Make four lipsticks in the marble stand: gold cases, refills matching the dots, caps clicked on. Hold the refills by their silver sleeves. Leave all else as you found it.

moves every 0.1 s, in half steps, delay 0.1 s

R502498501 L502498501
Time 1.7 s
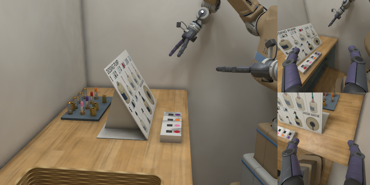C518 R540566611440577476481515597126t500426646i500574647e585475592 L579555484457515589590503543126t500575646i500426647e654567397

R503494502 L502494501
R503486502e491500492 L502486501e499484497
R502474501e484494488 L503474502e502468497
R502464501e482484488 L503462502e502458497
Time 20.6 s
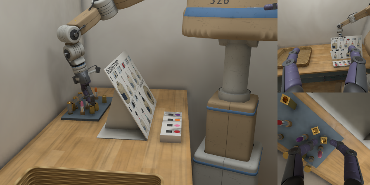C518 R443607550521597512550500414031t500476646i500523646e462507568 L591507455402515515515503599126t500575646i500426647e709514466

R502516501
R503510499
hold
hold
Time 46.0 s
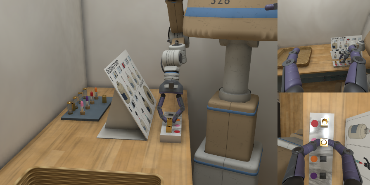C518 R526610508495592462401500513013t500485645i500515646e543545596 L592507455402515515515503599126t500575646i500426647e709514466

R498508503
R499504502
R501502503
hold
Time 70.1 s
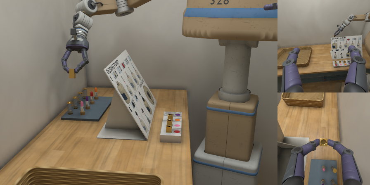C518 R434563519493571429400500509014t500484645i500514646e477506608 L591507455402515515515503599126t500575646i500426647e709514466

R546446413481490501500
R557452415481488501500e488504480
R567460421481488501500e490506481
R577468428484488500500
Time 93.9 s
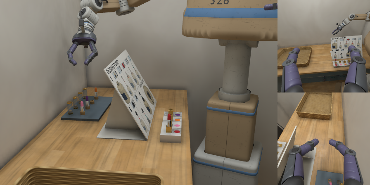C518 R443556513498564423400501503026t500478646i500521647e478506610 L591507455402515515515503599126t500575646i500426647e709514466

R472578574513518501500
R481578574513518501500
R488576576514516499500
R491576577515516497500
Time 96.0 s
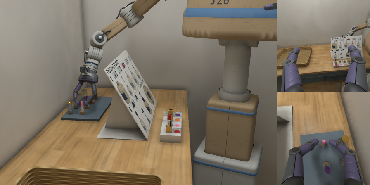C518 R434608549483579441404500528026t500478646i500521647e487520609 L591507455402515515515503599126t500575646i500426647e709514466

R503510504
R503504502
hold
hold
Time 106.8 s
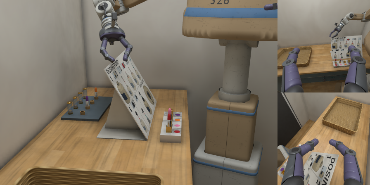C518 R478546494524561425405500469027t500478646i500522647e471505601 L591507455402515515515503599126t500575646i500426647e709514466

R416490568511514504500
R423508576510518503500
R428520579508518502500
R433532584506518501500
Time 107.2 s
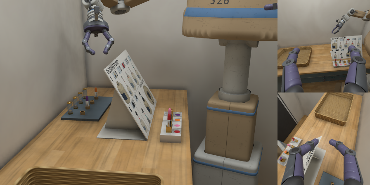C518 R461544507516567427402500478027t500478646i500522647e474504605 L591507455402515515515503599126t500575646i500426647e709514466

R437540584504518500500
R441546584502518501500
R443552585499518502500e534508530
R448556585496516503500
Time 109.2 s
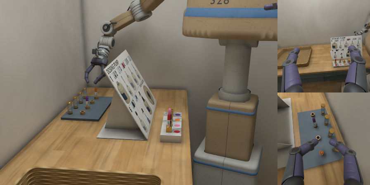C518 R438596597472573437409500541027t500478646i500522647e499513622 L591507455402515515515503599126t500575646i500426647e709514466

R513516514
R506508506
hold
hold
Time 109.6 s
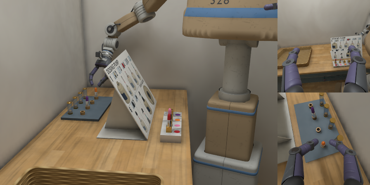C518 R441600601471575441411500545027t500478646i500522647e502514623 L591507455402515515515503599126t500575646i500426647e709514466

hold
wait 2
R504496497
hold
hold
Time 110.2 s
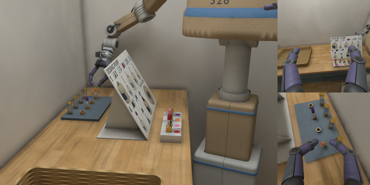C518 R441600601471575441411500545027t500478646i500522647e502514623 L591507455402515515515503599126t500575646i500426647e709514466

hold
R502506501
R503516499
R501528498
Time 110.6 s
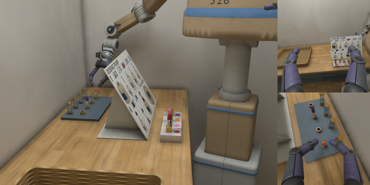C518 R441601601471576441411500545027t500478646i500522647e502515623 L591507455402515515515503599126t500575646i500426647e709514466

R503538499
R502536501
R500530500
R500520500
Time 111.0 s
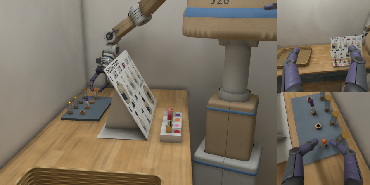C518 R441609601471575441411500545027t500478646i500522647e497518618 L591507455402515515515503599126t500575646i500426647e709514466

R502512501
R502504501
hold
hold
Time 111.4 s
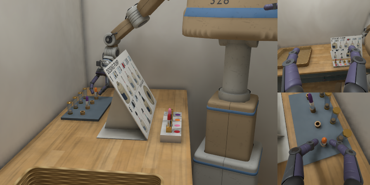C518 R441612601471575441411500545027t500478646i500522647e494520615 L591507455402515515515503599126t500575646i500426647e709514466

R503500499t500505500i500494500
R503502499
R503502499t500505500i500494500
Rt500505500i500494500
R502498501t500505500i500494500
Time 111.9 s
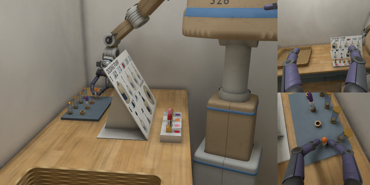C518 R441612601471576441411500545017t500483646i500517647e494520615 L591507455402515515515503599126t500575646i500426647e709514466

Rt500505500i500494499
Rt500504498i500492497
R503496499t500512494i500480490
R503488499t500520489i500469482
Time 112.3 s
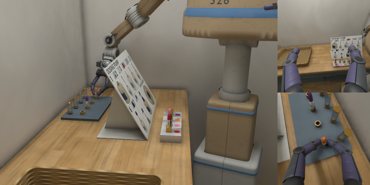C518 R441612601471576441411500545012t500486646i500514647e494520614 L591507455402515515515503599126t500575646i500426647e709514466

R501476498t500523488i500466480
R498466495500498500500
R496458486497496501500
R487446463495490502500
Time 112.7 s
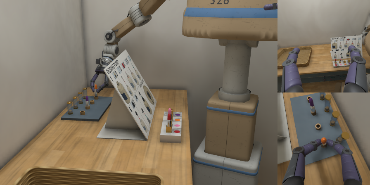C518 R440608600471575441410500544009t500487645i500513646e497518618 L591507455402515515515503599126t500575646i500426647e709514466

R477440439494484503500
R473438421492480502500
R472436411491480504500
R476438408491480504500
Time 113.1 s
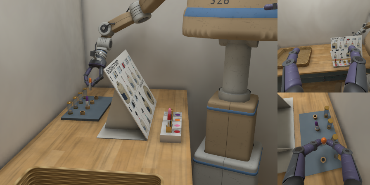C518 R435596586477572435406500533009t500487645i500513646e497515620 L591507455402515515515503599126t500575646i500426647e709514466

R480438409492480502500
R485436409492482502500e473486492
R491434406493482501500
R497434407493484501500
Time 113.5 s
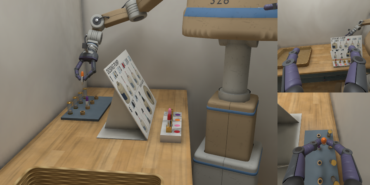C518 R431583567485568429402500520009t500487645i500513646e492513618 L591507455402515515515503599126t500575646i500426647e709514466

R502434407493486501500
R509434406493488501500
R514436409495488502500
R519434408496488500500
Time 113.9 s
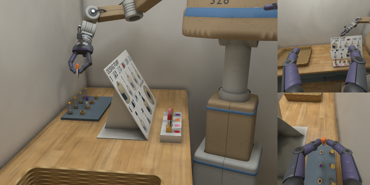C518 R432570547492565425401500511009t500487645i500513646e488512616 L591507455402515515515503599126t500575646i500426647e709514466

R524434408496488500500
R530436409496488500500
R537438413496488500500
R543440414497486501500
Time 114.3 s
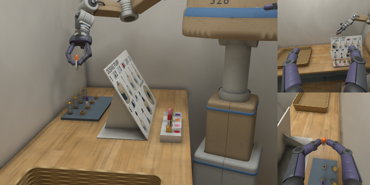C518 R437557527498564423400500502009t500487645i500513646e483513611 L591507455402515515515503599126t500575646i500426647e709514466

R551442416497484501500e466484474
R558446420496482500500
R566450422497482498500
R574458429497480498500
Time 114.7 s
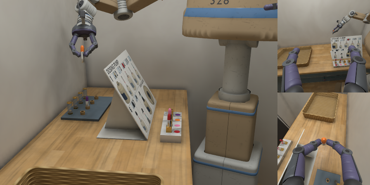C518 R448545509507563422400500491009t500487645i500513646e477510605 L591507455402515515515503599126t500575646i500426647e709514466

R583468434496478500500
R591482443496476500500
R599496454497476498500
R603518468497480498500e495506488
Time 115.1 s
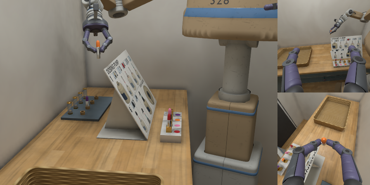C518 R466540495519562424403500475009t500487645i500513646e471507599 L591507455402515515515503599126t500575646i500426647e709514466

R599538482497486498500e508520498
R592556499497492498500
R588568510
R582578521
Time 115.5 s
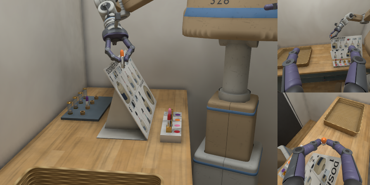C518 R486550492526560425406500467009t500487645i500513646e472511598 L591507455402515515515503599126t500575646i500426647e709514466

R577582530500504500500
R571584537503508502500
R568580543506510501500
R568578550508512502500
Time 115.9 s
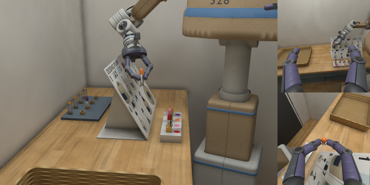C518 R502567498523561424404500470009t500487645i500513646e487524604 L591507455402515515515503599126t500575646i500426647e709514466

R566572555510514503500
R565568559512514502500
R568564563514516503500
R564560561516516504500
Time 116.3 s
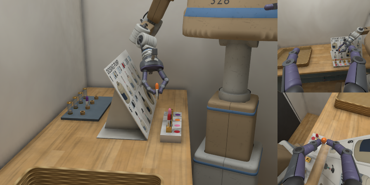C518 R515583509515567427402500480009t500487645i500513646e510530614 L591507455402515515515503599126t500575646i500426647e709514466

R559558558517514503500
R546552549512510502500
R532546534508508502500
R517536519506506501500
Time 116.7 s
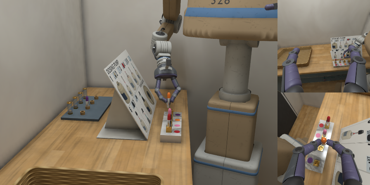C518 R527595521507574433401500490009t500487645i500513646e535528620 L592507455402515515515503599126t500575646i500426647e709514466

R504524509
R500512504
hold
hold
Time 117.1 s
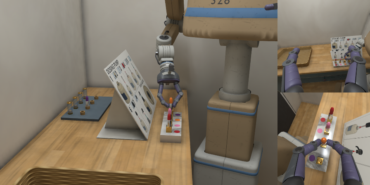C518 R528600522505576435400500492009t500487645i500513646e541528619 L592507455402515515515503599126t500575646i500426647e709514466

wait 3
R496498503
hold
hold
R499500502
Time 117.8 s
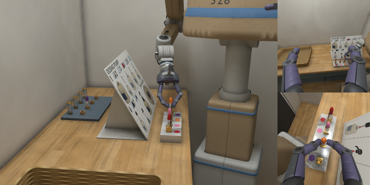C518 R528600522505576435400500492009t500487645i500513646e541528619 L592507455402515515515503599126t500575646i500426647e709514466

hold
hold
R499500502
R497502501
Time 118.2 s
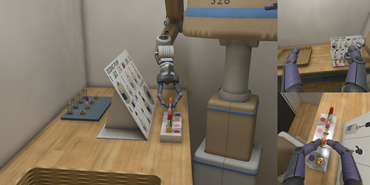C518 R528600522505576435400500492009t500487645i500513646e541528619 L592507455402515515515503599126t500575646i500426647e709514466

R497504501
R499506502
R499510502
R499510502
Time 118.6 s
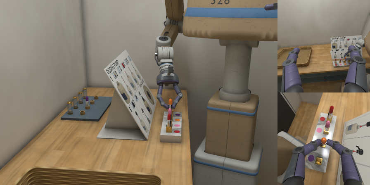C518 R528602522505575435400500492009t500487645i500513646e541529618 L592507455402515515515503599126t500575646i500426647e709514466

R499508502
R499508502
R499510502i500468482
R498510503
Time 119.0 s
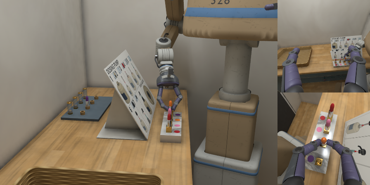C518 R528604522505575435400500491009t500487645i500513646e541529618 L592507455402515515515503599126t500575646i500426647e709514466

R499508502
hold
hold
hold
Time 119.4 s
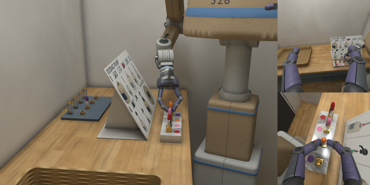C518 R528605522505575434400500492009t500487645i500513646e541530617 L592507455402515515515503599126t500575646i500426647e709514466

R496510503t500527484i500461475
R496516503t500528483i500459473
R496520503i500459472
R499520502
R498514503
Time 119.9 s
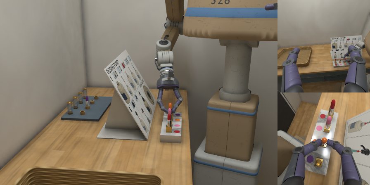C518 R528606522506575434400500491008t500488645i500513646e541530617 L592507455402515515515503599126t500575646i500426647e709514466

hold
hold
R496506503t500521489i500467481
R498500503t500508497i500487495
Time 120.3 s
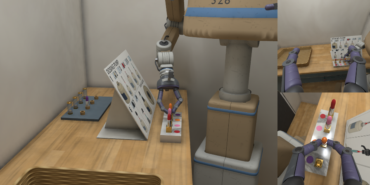C518 R528607522505575434400500491008t500488644i500513646e541530617 L592507455402515515515503599126t500575646i500426647e708514466

R498500503t500499500i500501500
Rt500497500i500503500
Rt500496500i500505500
R499498502t500493500i500507500
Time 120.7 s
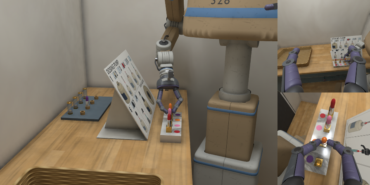C518 R528607522505576435400500492014t500485645i500515646e541530617 L592507455402515515515503599126t500575646i500426647e709514466

R499484502t500493501
R497468501t500496501
R496452495498498499500
R494442485496496500500
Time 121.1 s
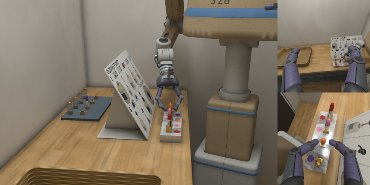C518 R527602522506575435400500492027t500478646i500521646e541529618 L592507455402515515515503599126t500575646i500426647e709514466

R487436463489490499500
R474432440483484497500
R461430426481480496500
R454430426481478496500
